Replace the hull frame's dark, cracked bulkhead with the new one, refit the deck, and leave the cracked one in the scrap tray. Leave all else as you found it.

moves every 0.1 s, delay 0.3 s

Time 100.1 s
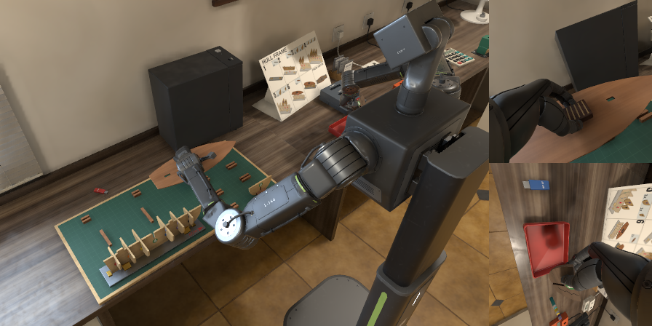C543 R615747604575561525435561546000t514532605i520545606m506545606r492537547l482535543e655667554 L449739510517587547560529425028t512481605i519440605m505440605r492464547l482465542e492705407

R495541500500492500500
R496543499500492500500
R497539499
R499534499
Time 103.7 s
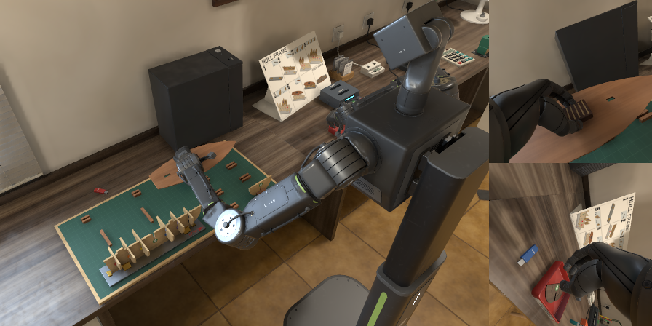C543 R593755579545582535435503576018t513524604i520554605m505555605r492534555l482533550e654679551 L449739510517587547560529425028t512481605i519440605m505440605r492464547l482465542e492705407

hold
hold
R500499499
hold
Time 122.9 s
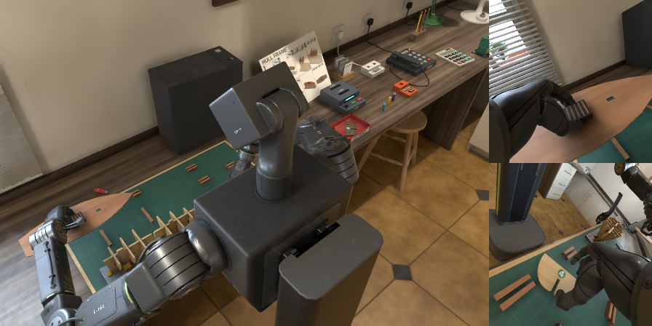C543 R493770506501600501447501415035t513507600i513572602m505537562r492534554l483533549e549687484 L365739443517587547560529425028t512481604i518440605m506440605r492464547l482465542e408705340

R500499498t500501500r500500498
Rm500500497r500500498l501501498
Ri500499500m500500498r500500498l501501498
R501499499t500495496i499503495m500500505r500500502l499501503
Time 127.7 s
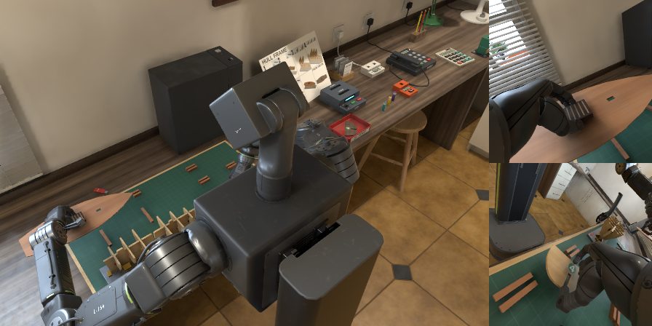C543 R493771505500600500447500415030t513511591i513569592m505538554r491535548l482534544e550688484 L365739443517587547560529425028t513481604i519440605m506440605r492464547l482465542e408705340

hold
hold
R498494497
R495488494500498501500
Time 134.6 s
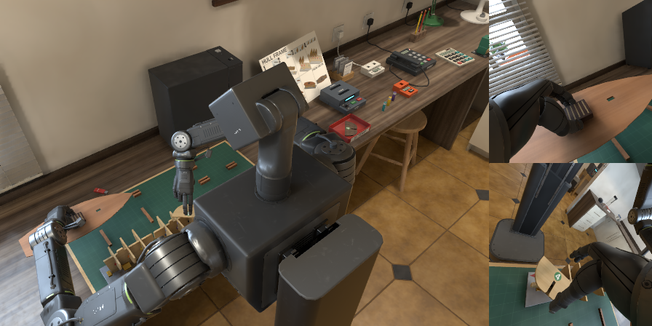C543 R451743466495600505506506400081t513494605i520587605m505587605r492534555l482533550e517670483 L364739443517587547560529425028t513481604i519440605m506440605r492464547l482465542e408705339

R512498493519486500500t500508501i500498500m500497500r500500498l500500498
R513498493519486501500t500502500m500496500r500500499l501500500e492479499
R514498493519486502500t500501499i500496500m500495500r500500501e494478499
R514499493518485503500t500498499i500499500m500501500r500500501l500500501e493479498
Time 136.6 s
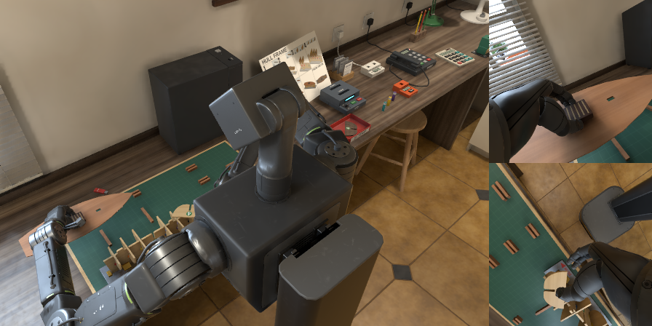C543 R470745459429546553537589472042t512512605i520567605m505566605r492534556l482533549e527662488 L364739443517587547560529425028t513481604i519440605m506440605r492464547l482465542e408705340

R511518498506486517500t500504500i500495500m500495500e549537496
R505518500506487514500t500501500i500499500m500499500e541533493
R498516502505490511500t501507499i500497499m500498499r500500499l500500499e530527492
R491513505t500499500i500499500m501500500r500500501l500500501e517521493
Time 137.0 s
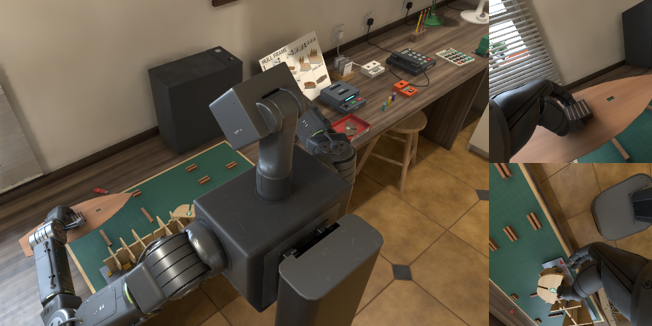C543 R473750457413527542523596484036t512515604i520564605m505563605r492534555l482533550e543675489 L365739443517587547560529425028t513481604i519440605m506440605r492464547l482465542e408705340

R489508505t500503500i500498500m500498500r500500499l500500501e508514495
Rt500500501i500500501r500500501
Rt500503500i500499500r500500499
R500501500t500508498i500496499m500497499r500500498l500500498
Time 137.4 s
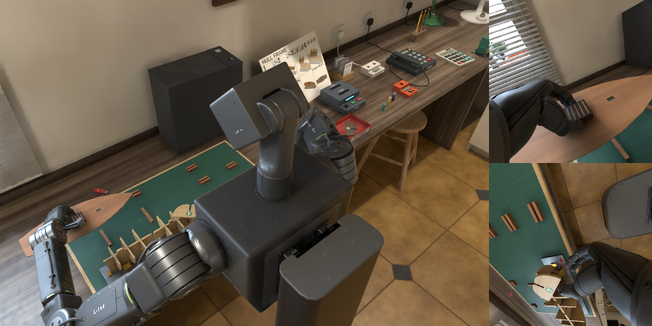C543 R471754458408517535515598490032t513517604i520562605m506562605r492534555l482533550e550683486 L365739443517587547560529425028t513481604i519440605m506440605r492464547l482465542e408705340

Rt500499500i500499500m500500501r500501500l500499500
R501500500r500500501l500500501
Rm500501501l500500501
hold
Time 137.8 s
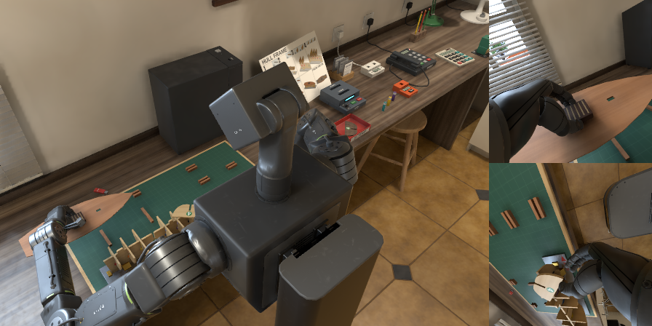C543 R470754459408517535514598490024t513522604i520559605m505559605r492534554l482533549e550684486 L365739443517587547560529425028t513481604i519440605m506440605r492464547l482465542e408705340

R501500500
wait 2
R496501502t500502500i500499500m500499500
R490501504t500503500i500497500m500497500
R485502506t500505499m500497499
R482503506t500502500i500498500m500497500
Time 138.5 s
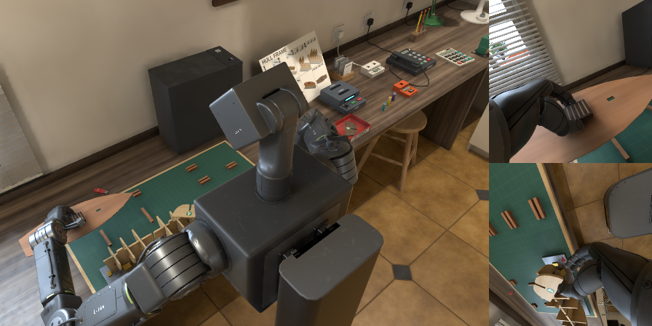C543 R470755459408517535514598490030t513518605i520560605m505560606r492534555l482533550e550684486 L365739443517587547560529425028t513481604i519440605m506440605r492464547l482465542e408705340

R482503506t500503499i500498499m500498499
R482503507t500507499i499496499m500496499r500500498l500500498
R483502507t500500501i500499500m500499500r499500500l501500500
R485502505t500502500i500499500m500498500r499500500
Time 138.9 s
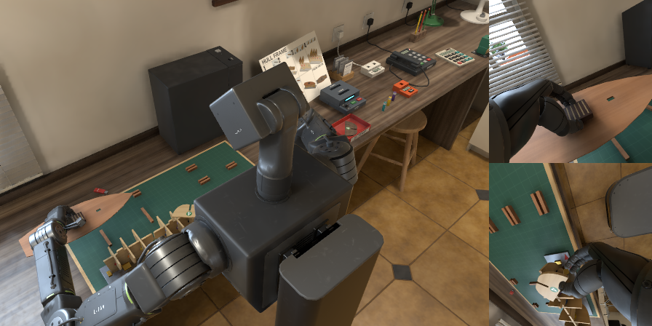C543 R465756461408517535514598490023t513522604i520557605m505557605r492534555l482533550e546684486 L365739443517587547560529425028t513481604i519440605m506440605r492464547l482465542e408705340

R490501504t500499501i500500501m500500501r500500501l500500501
Rt500503499i500499500m500499500
Rt500499500m500501500
Rt500502500i500497500m500497500
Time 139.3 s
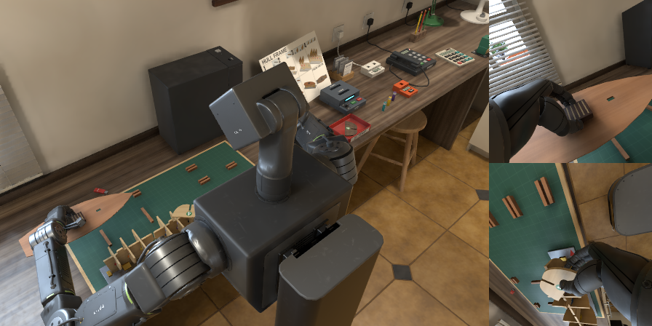C543 R459757463408517535514598490018t513525604i520555605m505555605r491534555l482533550e542684485 L365739443517587547560529425028t513481604i519440605m506440605r492464547l482465542e408705340

Rt500503500i500496500m500495500
Ri500496500
Rt500504500i500495500m500495500
Ri500496500m500495500
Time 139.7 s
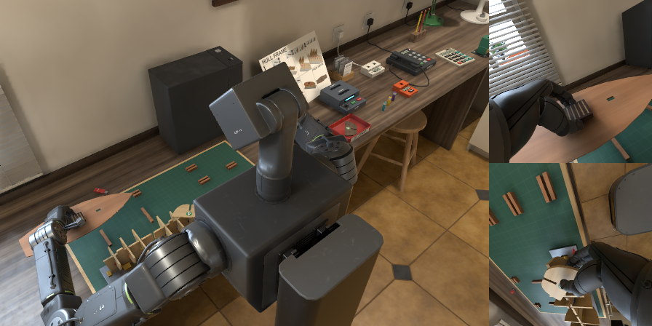C543 R458757463408517535514598490015t513526604i520553605m505553605r492534555l482533550e541684485 L365739443517587547560529425028t513481604i519440605m506440605r492464547l482465542e408705340

Rt500503500i500495500m500495500 Lt502475492i500513497m499512496
Rt500504500i500495500m500495500
Rt500499500i500495500m500499500
Rt500504499i500499499m500498499
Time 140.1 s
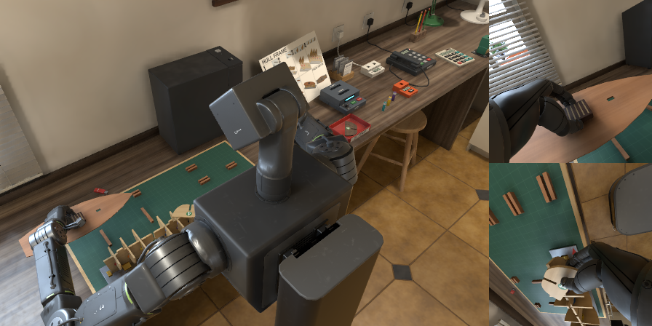C543 R458757463408517535514598490005t513530604i520548605m505547605r492534555l482533550e541684485 L365739443517587547560529425028t513481604i519440605m506440605r492464547l482465542e408705340

Rt501510496i499497498m500496497r500500498l501501498
Rt501516494i498496497m499493496
Ri498495497r500500497l501500498 Lt502476493m499511496
Ri499494497l500500498
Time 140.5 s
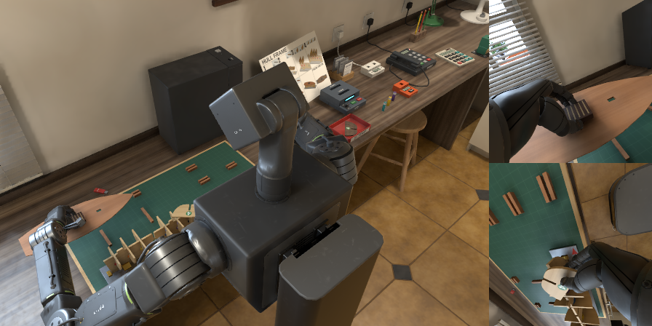C543 R458757463408517535514598490002t513530605i520545605m505545606r492534555l482533550e541684485 L365739443517587547560529425028t513481604i521440605m506440605r492464547l482465542e408705340

Rt502513495i499494498r500500498 Li498512497
Rr500500498l500500498 Lt503476493
hold
Rm500492496r500500498l500501498
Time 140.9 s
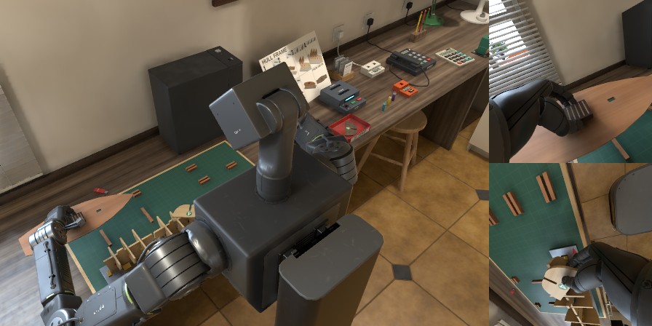C543 R458757463408517535514598490000t512532604i520545604m505545605r492534552l482533547e541684485 L365739443517587547560529425029t512482605i521441605m506440605r492464547l482465542e408705340

hold
Rr500501498l500501498 Lt503475492i499513496
R501496499
R501489499
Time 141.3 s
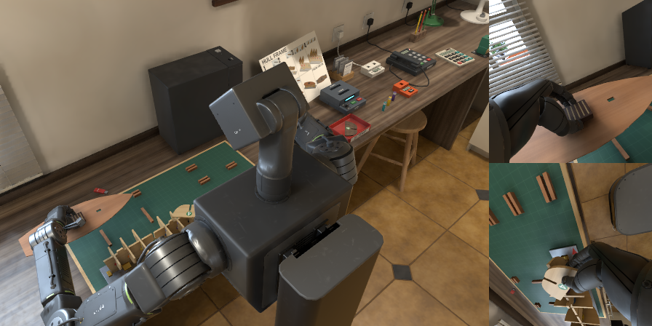C543 R458757463408517535514598490000t513532604i519545605m505545605r492534550l482534545e541684485 L365739443517587547560529425029t513482605i520441605m506440605r492464547l482465542e408705340

R500480499499501501500r500501499l500501499 Lt504472491i498514496m499512496
R499471498496501502500 Lt504471490
R495469495492502504500
R492471492487502507500 Lt503472490
R488476489483503510500m500494497r500501499
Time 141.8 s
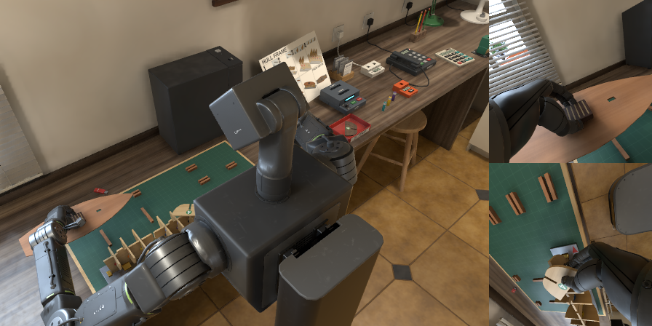C543 R458753463408517535514598489000t513532604i519545605m505544605r492535548l482535543e542681487 L365739443517587547560529425028t513482605i521441605m505441605r492464547l482465542e408705340

R486481487480503512500
R486485487479504512500
R486488487478505512500
R486491486478505511500 Lt503473491
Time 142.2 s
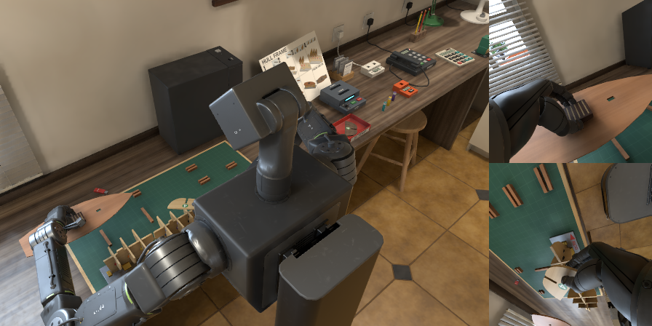C543 R455744461408515536506596474000t513532604i519545605m506544605r492536547l481535543e545679487 L365739443517587547560529425028t513481604i520441605m505440605r492464547l482465542e408705340

R485493486478505511500
R485495486478506511500 Lt503474492m499511496
R486497487478507511500
R486498487478507510500
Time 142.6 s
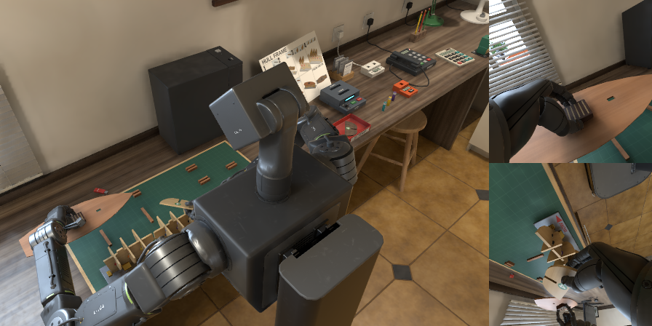C543 R449740456408513538492587451000t513532604i519545605m506544605r492536547l481535543e547684486 L365739443517587547560529425028t513481605i520441605m505441605r492464547l482465542e408705340

R486499486478508510500 Lt503475492i498513496
R486500486478508510500
R486500486479509509500
R486499487479510509500 Lt503474491i499514496
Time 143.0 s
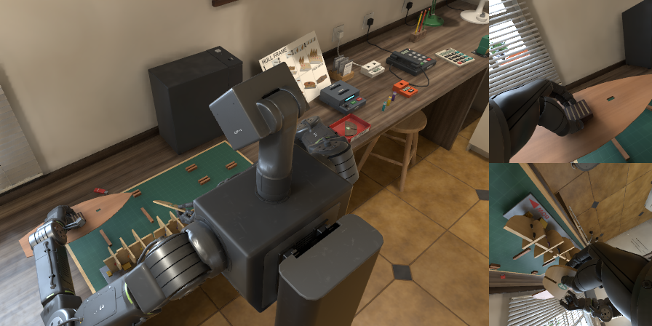C543 R444739452410512542478570432000t513532604i519545605m506544605r492536547l481535543e548692482 L365739443517587547560529425028t513482605i520441605m505441605r492464547l482465542e408705340

R486499486479510508500 Lt503473491m500511496
R486499486479511508500
R486499486479511508500
R486500486479512508500
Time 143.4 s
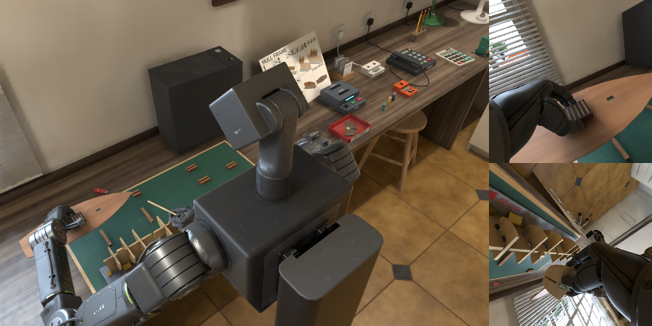C543 R439739448414515548464548420000t513532604i519545605m506544605r492536547l481535543e549703475 L365739443517587547560529425028t513482605i520441605m505441605r492464547l482465542e408705340

R486500486479513507500
R486501486480514507500t500513495m499493497
R486501486480514506500
R487504487481513506500
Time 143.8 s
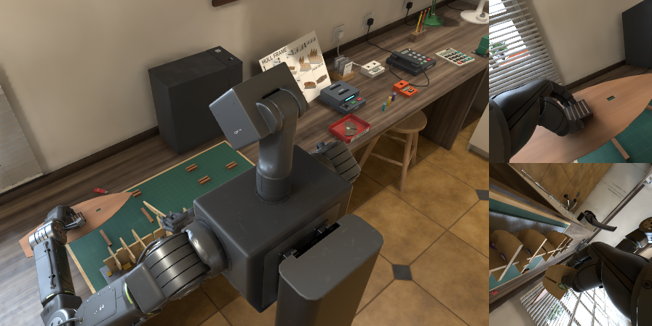C543 R434739444419520555450525417000t513532604i519545605m506544605r492536547l481535543e548714465 L365739443517587547560529425028t513482605i520441605m505441605r492464547l482465542e408705340

R488508488483512505500
R491514491487509504500
R495521494491506503500
R498524496
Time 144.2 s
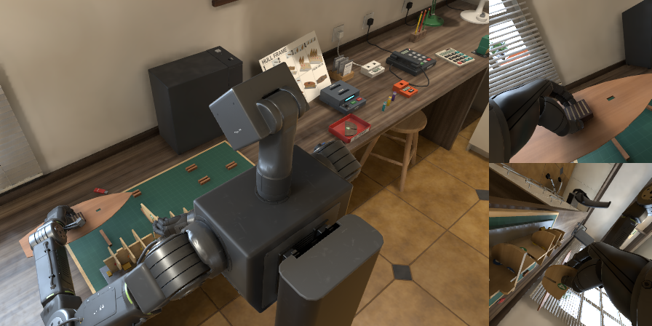C543 R429740440426528561437502422000t513532604i519545605m506544605r492536547l481535543e546723451 L364739443517587547560529425028t513482605i520441605m505441605r492464547l482465542e408705340

R500525498498502501500
R501519499
R502512499
hold
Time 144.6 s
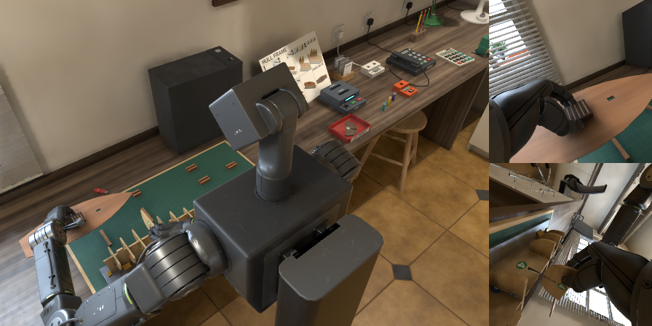C543 R427747438429533563432493427000t513532604i519545605m506544605r492536547l481535543e546728441 L364739443517587547560529425028t513482605i520441605m505441605r492464547l482465542e408705340

hold
hold
hold
R501500500502500499500
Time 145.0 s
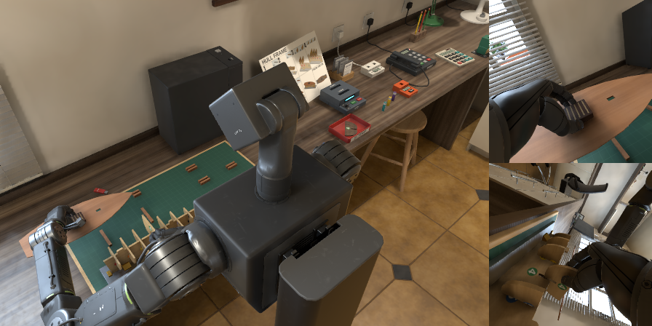C543 R427751438430533563431492428000t513532604i519545605m506544605r492536547l481535543e546729438 L364739443517587547560529425028t513482605i520441605m505441605r492464547l482465542e408705340

R502501500504500498500i500495498m498493496
R502503500505500497500
R502503500505500496500
R502502500
hold
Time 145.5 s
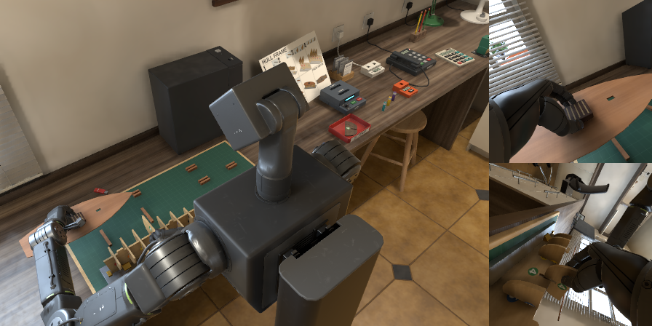C543 R427752438430532564431495427000t513532604i520545605m505544605r492536547l481535543e546728439 L364739443517587547560529425028t513482605i520441605m505441605r492464547l482465542e408705340

hold
hold
R501499500500500499500e497497507
R500499501500500497500
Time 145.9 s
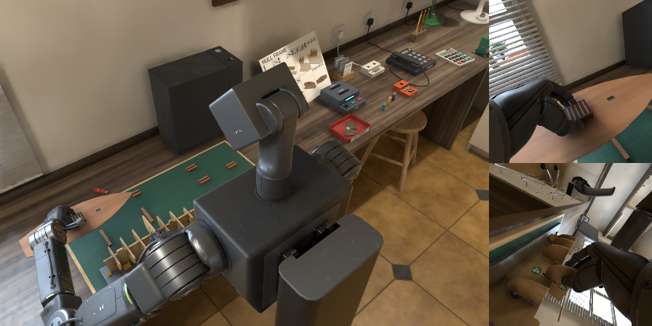C543 R427753438431532565431500427000t513532604i521545605m504544605r492536547l481535543e546728440 L364739443517587547560529425028t513482605i520441605m505441605r492464547l482465542e408705340

R500501501500500496500
R501503500
R501506500500500498500
R501506500
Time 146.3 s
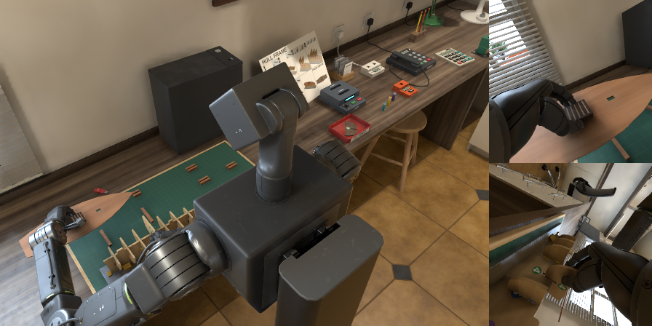C543 R427753438432533565431502427000t513532604i521545605m504544605r492536547l481535543e544727443 L364739443517587547560529425028t513482605i520441605m505441605r492464547l482465542e408705340

R501507500
R502507500
R502507499
R502507499
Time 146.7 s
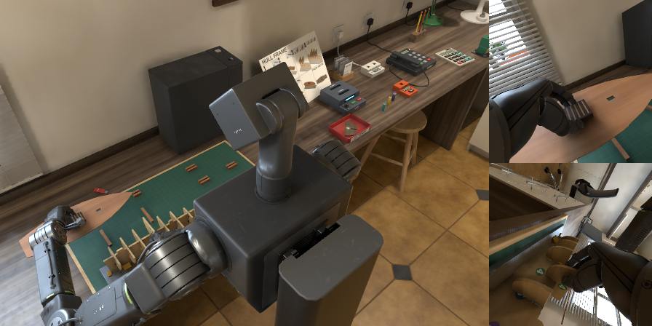C543 R427755438433535565431503427000t513532604i521545605m504544605r492536547l481535543e544727443 L364739443517587547560529425028t513482605i520441605m505441605r492464547l482465542e408705340

R501507499
R501507500
R501507500
R501507500
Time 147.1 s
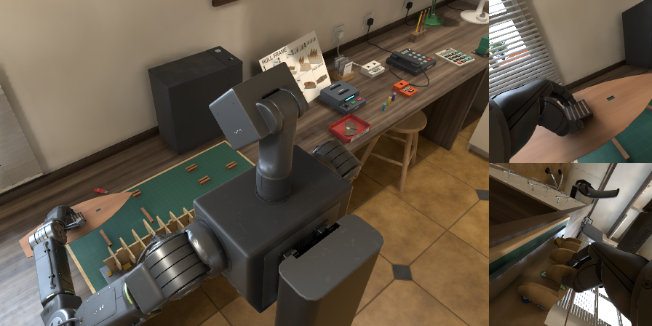C543 R427758438433535565431503427000t513532604i521545605m504544605r492536547l481535543e544728441 L364739443517587547560529425028t513482605i520441605m505441605r492464547l482465542e408705340

R502507500
R502506500
R501504499
R501502500
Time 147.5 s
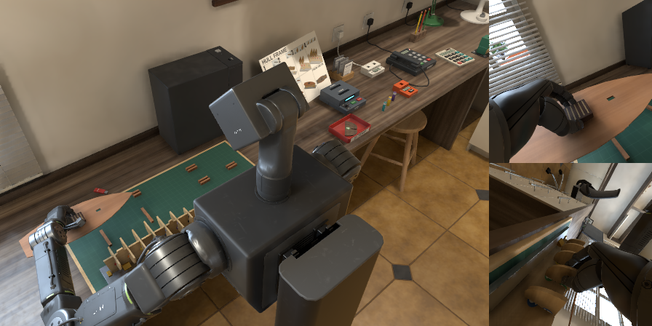C543 R427760438433535565431503427000t513532604i521545605m504544605r492536547l481535543e544728439 L364739443517587547560529425028t513482605i520441605m505441605r492464547l482465542e408705340

hold
Rt499513495i498494498m501494497
hold
hold
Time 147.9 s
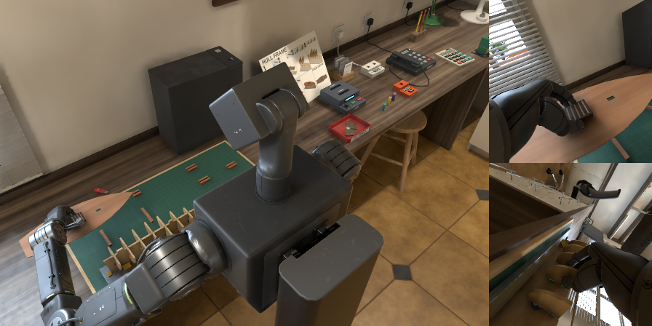C543 R427761438433535565431503427000t513532604i521545605m504544605r492536547l481535543e544729438 L365739443517587547560529425028t513482605i520441605m505441605r492464547l482465542e408705340

R501499500t500507498i499496499m499497499
Rt500501500i500499500m499500500
Rt500499500i500501500m499501500
R501498500t500499500i500502500m500502500
R501497500t500498499i500503499
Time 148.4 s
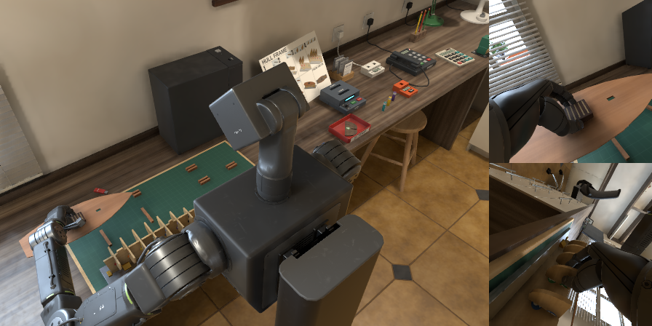C543 R427761438433535565431503427001t513531604i520545606m505544605r492536547l481535543e544729438 L364739443517587547560529425028t513482605i520441605m505441605r492464547l482465542e408705340

R501494500t500498500i500503500m500503500
R501488500t500494500i500507500m500508500r500500501l500500501
R502480500t500496500r500498505l501498504
R503470501500501500500t500497500r500499504l500499503
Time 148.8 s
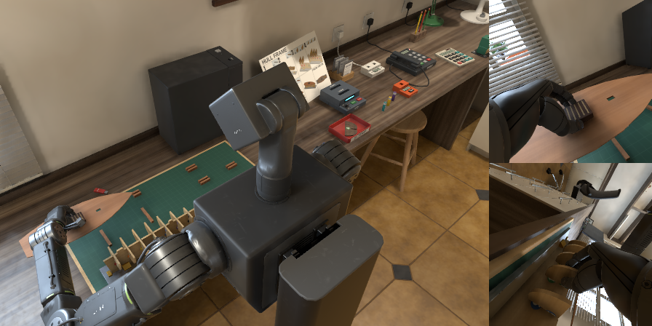C543 R427761438433535565431503427005t513529604i520548605m505546605r492536547l481535543e544728439 L364739443517587547560529425028t513482605i520441605m505441605r492464547l482465542e408705340

R506464504498502499500l500498504
R515464515495505497500r500498503l500500502
R526469526491508495500r500498503 L503499500
R536476537487512493500l500500501 L508499500499500500500t502473491i498515496m500511497
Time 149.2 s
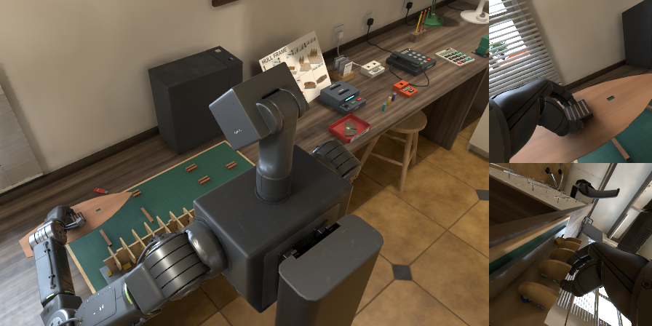C543 R427754438433535566431503428017t513525604i520554605m505554605r492535551l482534546e544726444 L364739443517587547560529425028t513482605i520441605m505441605r492464547l482465542e408705340

R541482543485514492500r500501502l501499502 L515499500498500499500
R544485546485515492500 L526499500497500498500
R544486547484515492500 L536500501496500498500
R545487547484516491500 L547501501495500497500t503474492i498514496m500511496
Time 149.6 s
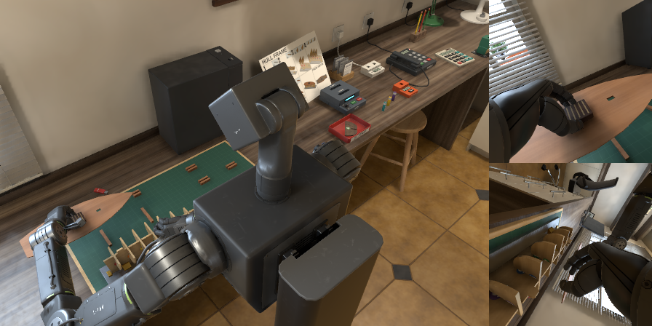C543 R436745447442546567424500435017t513524604i520554605m505554605r492533554l482534548e551721454 L366739443517587546560528425028t513481605i520441605m506440605r492464547l482465542e408705339

R545487547484516491500 L556502502494499496500
R545488547484516491500 L563502502494499495500
R543488546485515491500 L566502502493499495500t503475492m499510496
R539489542486514492500 L567502501493500495500
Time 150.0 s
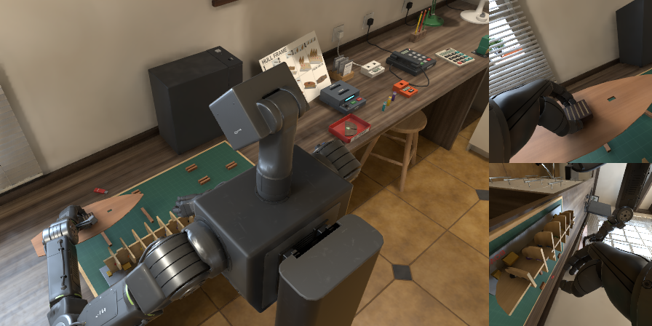C543 R451741462459563566414497449017t513524604i520554605m505554605r492534555l482533550e562714462 L377740443519589542561523424028t512481605i520441605m506440605r492464547l482465542e411708337

R533490536488512493500 L567502501493500495500
R525492528491509495500 L563502501493500496500
R519494520494507496500 L556503501493500496500t503473491m499511496
R512497512 L544508501495500497500
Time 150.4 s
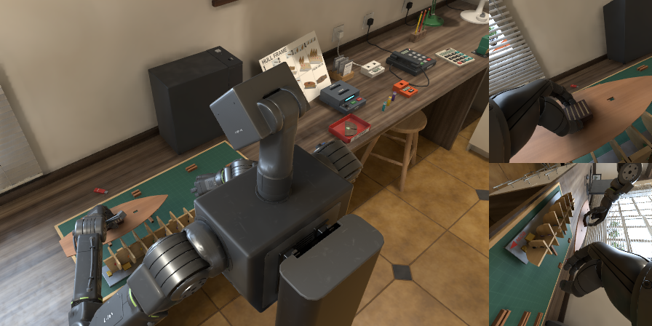C543 R465738477476577559407499464017t513524604i520554605m505554605r492534555l482533550e571705469 L399741444524591535563514423028t512482605i519441605m506440605r492464547l482465542e418714336

L531513501496500497500
R502499501499501500500 L518516500
L508517499
R500499499 L503512499
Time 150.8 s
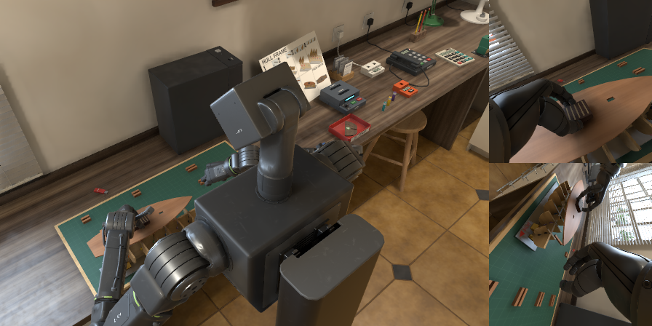C543 R471736483483582555404500471017t513524604i520554605m505554605r492534555l482533550e574701471 L417743444527592529563506423028t512481604i519441605m506440605r492464547l482465542e424719339

hold
hold
hold
hold
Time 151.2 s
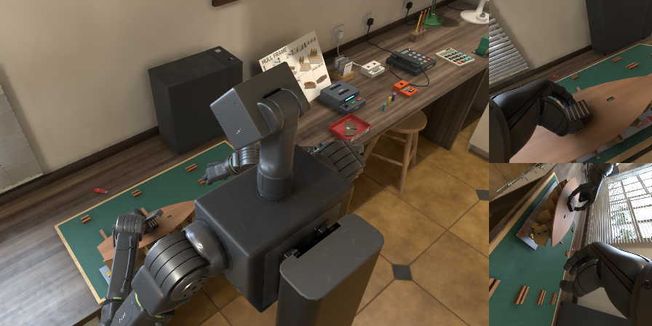C543 R471736484484582555404500471017t513524604i520554605m505554605r492534555l482533550e574701471 L420748444528592527563503423028t512481604i519441605m506440605r492464547l482465542e426720339

hold
hold
R500499498 L499499499
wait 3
L500502498501500499500
L500504498501499498500
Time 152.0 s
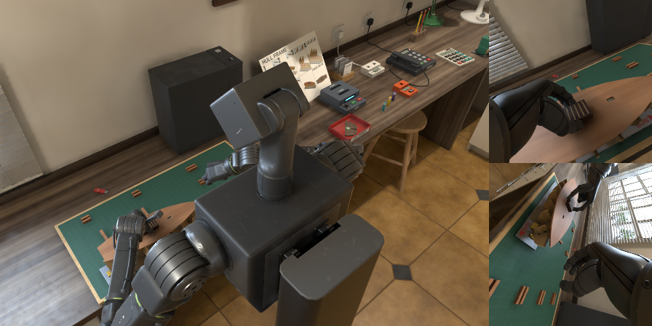C543 R471736483484582555404500471017t513524604i520554605m505554605r492534555l482533550e574701471 L420748444528592527563503423028t512481604i519441605m506440605r492464547l482465542e426720339

L500506498
L501505498501499499500
L501504498
L502502497
